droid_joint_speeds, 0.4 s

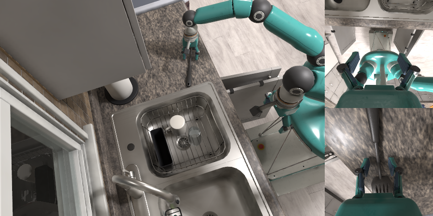R joints 29 43 56 -9 71 -91, 556 -483 22, 8 14 -99, 89 -45 1, 50. L joints -36 26 65 -16 101 34, 436 52 303, 0 0 -100, 0 -100 0, 96. Torso joints 542. Camera 788 309 1138, -1 -45 -89, -95 28 -13

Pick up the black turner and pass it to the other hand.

[0.01, -0.01, 0.03, 0.02, -0.03, -0.01, 0.90, 0.00, 0.00, 0.00, 0.00, 0.00, 0.00, 0.00, 0.000]
